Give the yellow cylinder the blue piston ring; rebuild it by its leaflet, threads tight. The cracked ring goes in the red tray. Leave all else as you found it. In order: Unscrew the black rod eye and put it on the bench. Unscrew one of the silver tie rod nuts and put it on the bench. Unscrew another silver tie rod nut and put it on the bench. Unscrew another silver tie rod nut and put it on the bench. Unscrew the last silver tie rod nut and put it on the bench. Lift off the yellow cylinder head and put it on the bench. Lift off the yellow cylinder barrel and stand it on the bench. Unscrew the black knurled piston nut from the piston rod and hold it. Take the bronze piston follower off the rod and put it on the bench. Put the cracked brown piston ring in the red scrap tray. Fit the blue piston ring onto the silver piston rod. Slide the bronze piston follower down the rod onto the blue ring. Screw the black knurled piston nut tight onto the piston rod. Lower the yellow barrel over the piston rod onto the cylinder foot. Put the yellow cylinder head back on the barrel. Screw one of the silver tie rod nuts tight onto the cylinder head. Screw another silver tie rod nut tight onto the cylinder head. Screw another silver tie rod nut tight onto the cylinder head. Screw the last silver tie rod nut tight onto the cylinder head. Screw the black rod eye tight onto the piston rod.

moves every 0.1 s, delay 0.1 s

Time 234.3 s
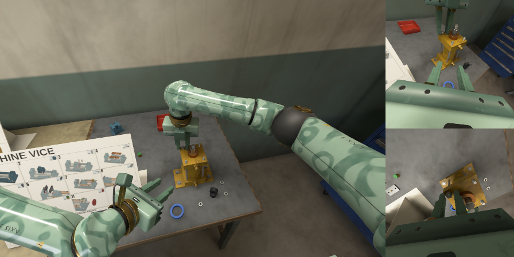C544 R492614344500600500598500480021e558563315 L481613306547550573584499446036e391552273 E487544

R500499500501556499500
R500500500501556500500
R500499500500556500500
R500499499500556500500
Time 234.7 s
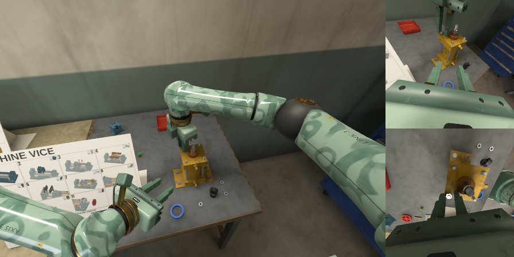C544 R492615344500600500548500412021e558558316 L481613306547550573584499446036e391552273 E487544

R500499500500557500500
R500499500500557500500
R500499500500557500500
R500499499500555500500
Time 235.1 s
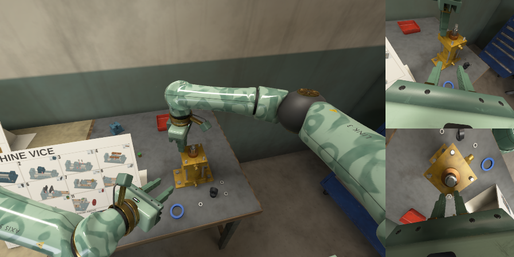C544 R492614344500600500463500407021e559553317 L481613306547550573584499446036e391552273 E487544

R500499500500556500500
R500499500500557500500
R500500499500556500500
R500499500500555500500
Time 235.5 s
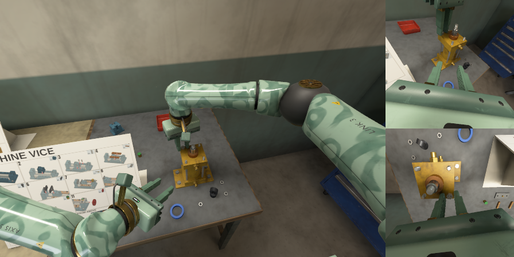C544 R492614344500600500405500469021e558549318 L481613306547550573584499446036e391552273 E487544

R500499500500555500500
R500499500500552500486
R500499500500532500500
hold
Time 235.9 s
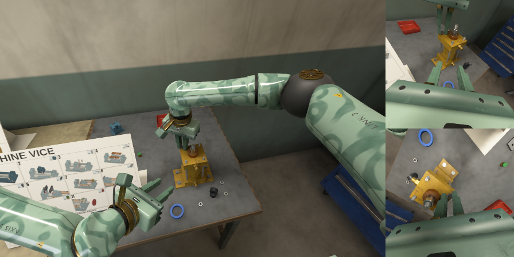C544 R492615344500600500411500545013e557544318 L481613306547550573584499446036e391552273 E487544

R500499499500501500500
R500499499500496500500
R500499499500476500504
R500499499500454500500
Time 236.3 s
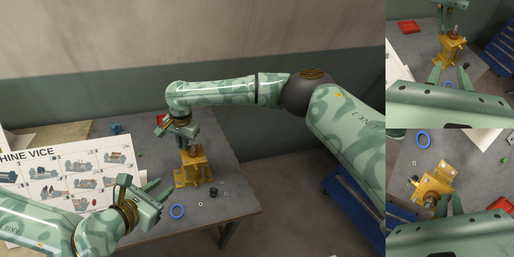C544 R492614344500600500409500542012e557543318 L481613306547550573584499446036e391552273 E487544

R500499499500446501500
R500499499499444500500
R500500499500443500500
R500500499500444501500
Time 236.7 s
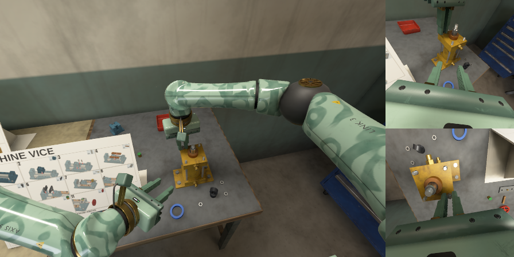C544 R492614344500600500408500460012e558548318 L481613306547550573584499446036e391552273 E487544

R500500498499444500500
R500500498499444500500
R500500498499444500500
R500500498500444501500
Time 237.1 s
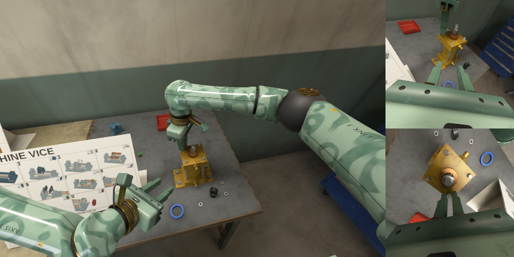C544 R492614344500600500471500404012e559553317 L481613306547550573584499446036e391552273 E487544

R500500498499444501500
R500500497499443500500
R500500497500444500500
R500500497499443500500
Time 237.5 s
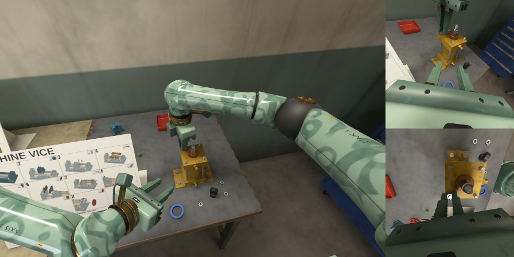C544 R492614344500600500554500416012e558558316 L481614306547550573584499446036e391552273 E487544

R500500497499443500500
R500500497499444501500
R500500496499444501500
R501501496499443500500
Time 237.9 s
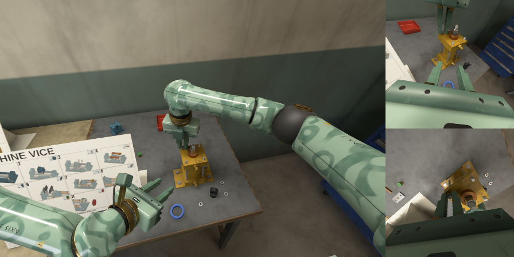C544 R492614344500600500599500488012e558562315 L481614306547550573584499446036e391552273 E487544

R501501496499444500500
R501501496499444500500
R501501496499443500500
R501501496499443501500
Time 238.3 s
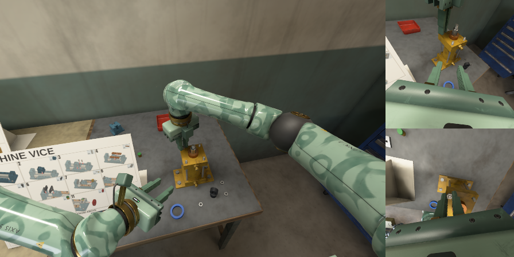C544 R492614344500600501573499568012e557566314 L481614306547550573584499446036e391552273 E487544

R501501496499443500500
R501501496499448500500
R501501496499468500500
R501501496499489500500
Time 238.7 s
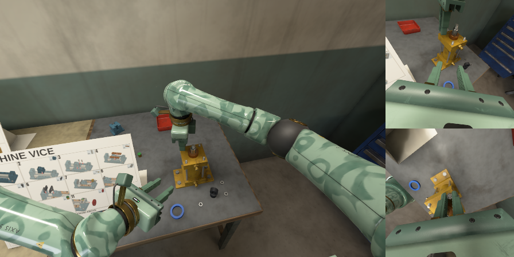C544 R492614344500600502500498600012e556570312 L481614306547550573584499446036e391552273 E487544

hold
hold
R502501496499501499510
R502501496499501499509
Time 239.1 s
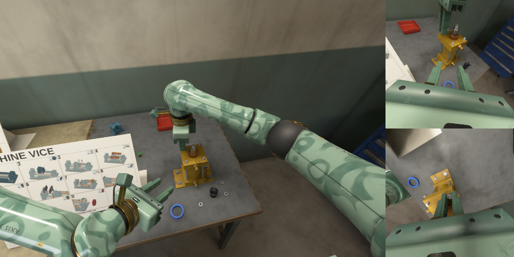C544 R492614344499600502498498600012e556570312 L481614306547550573584499446036e391552273 E487544

hold
R500500499
R499500500499504500500
R499499500500524500500
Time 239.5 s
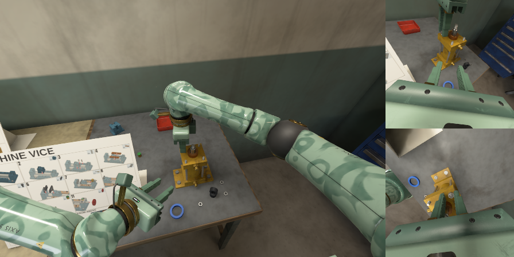C544 R492614344500600500501500600021e556570312 L481613306547550573584499446036e391552273 E487544

R500499500500546499500
R501499500500555499500
R501499500501556500500e502494502
R500499500501557500500
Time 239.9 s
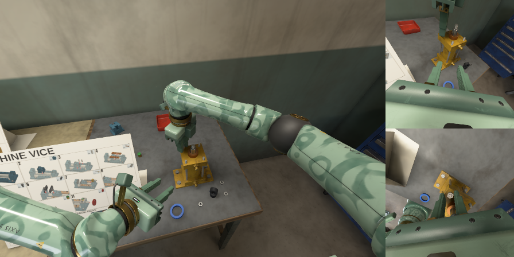C544 R492614344500600500563499578021e557567313 L481613306547550573584499446036e391552273 E487544

R500500499500557499500
R500500499500556499500
R500499500500556500500
R500499500500556500500
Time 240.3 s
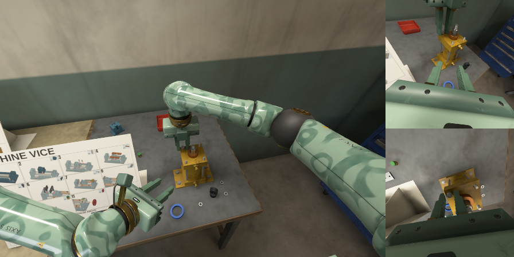C544 R492615344501600500600499502021e557564315 L481614306547550573584499446036e391552273 E487544

R500499500500557500500
R500499499500557499500
R500499500500556499500
R500499500500555500500
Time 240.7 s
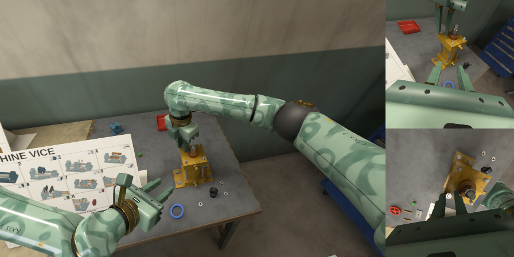C544 R492615344500600500565500424021e558560316 L481614306547550573584499446036e391552273 E487544

R500499500500556500500
R501499500500557499500
R501499500500556499500
R500499500500556500500
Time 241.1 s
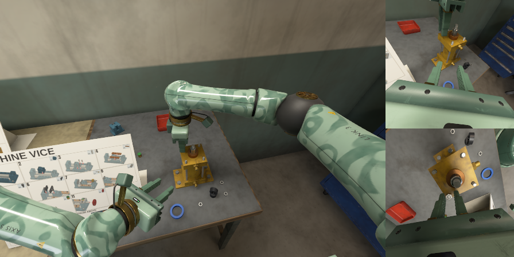C544 R492615344500600500484500401021e558555317 L481614306547550573584499446036e391552273 E487544

R500499499500556500500
R500499499500556500500
R500499500500557500500
R500499500500556500500
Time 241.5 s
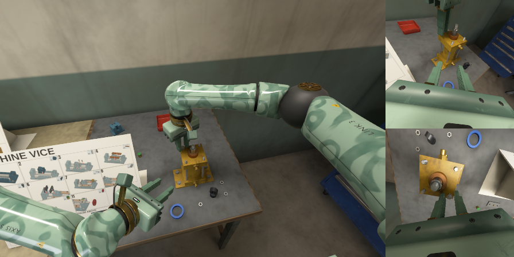C544 R492614344499600500414499449021e558550318 L481614306547550573584499446036e391552273 E487544

R500499500500556500500
R500499500500555500500
R500499500500553500486
R500500499500532500500
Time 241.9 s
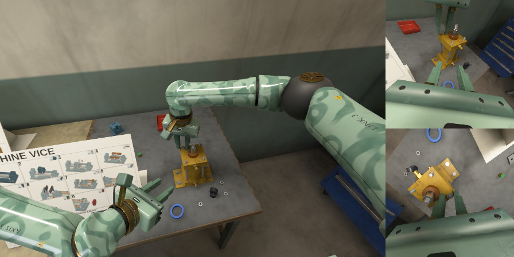C544 R492614344499600500405499532019e558545318 L481614306547550573584499446036e391552273 E487544

hold
R500499499500501500500
R500499499500496500500
R500499499500475500504
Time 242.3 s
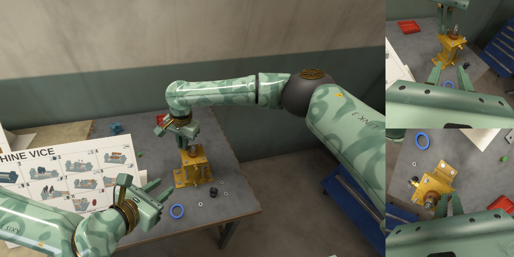C544 R492614344499600500412499548012e557543318 L481614306547550573584499446036e391552273 E487544

R500500499500454500500
R500500499500445500500
R500500499500443500500
R500500499500443500500
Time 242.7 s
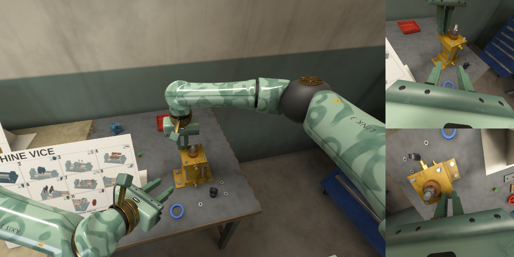C544 R492614344500600500402500481012e558547318 L481614306547550573584499446036e391552273 E487544

R500500498499443500500
R500500498499444500500
R500500498499443501500
R500500498499443501500
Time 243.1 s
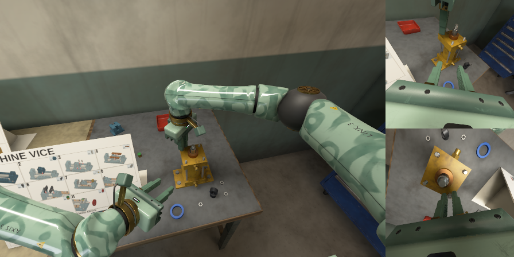C544 R492614344500600500452500412012e558552317 L481614306547550573584499446036e391552273 E487544

R500500498500443500500
R500500498500444500500
R500500497499443500500
R500500497499443500500
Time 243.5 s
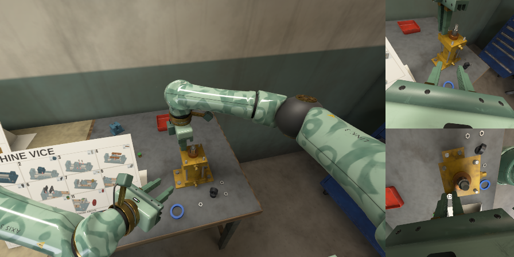C544 R492614344500600500537500407012e558557316 L481614306547550573584499446036e391552273 E487544

R500500497499444501500
R500500497499443501500
R500501497499443500500
R500501496499443500500
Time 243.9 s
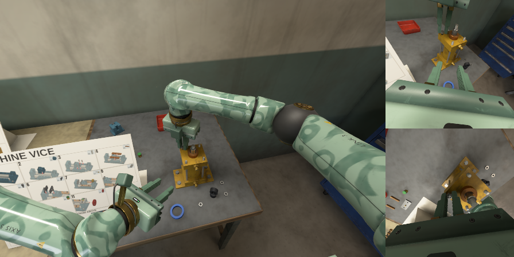C544 R492614344500600500595500469012e558561315 L481614306547550573584499446036e391552273 E487544

R501501496499443500500
R501501496499443500500
R501501496499443500500
R501501496499443501500
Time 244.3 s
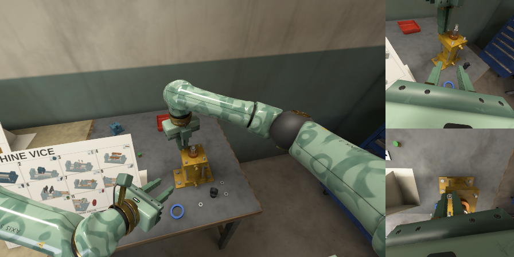C544 R492614344500600501584499554012e557565314 L481614306547550573584499446036e391552273 E487544

R501501496499443500500
R501501496499444500500
R501501496498447500500
R501499497499467500500
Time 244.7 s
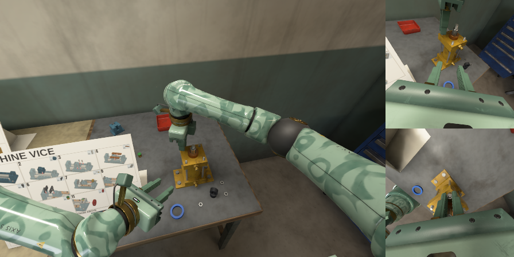C544 R492614344500600502514499599012e557569312 L481614306547550573584499446036e391552273 E487544

R501497497499489500500
hold
hold
R501499497
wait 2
R502486496500506499500
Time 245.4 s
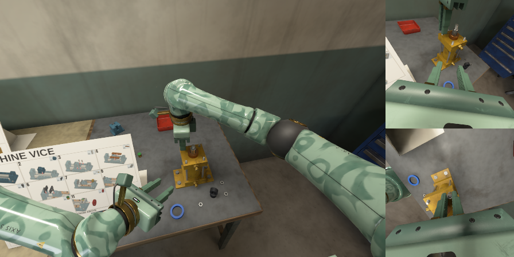C544 R492613344499600501494499600012e556570312 L481614306547550573584499446036e391552273 E487544

R503473495500513499500
R507469490499518500500
R511475485499523500500
R516487477500528500500
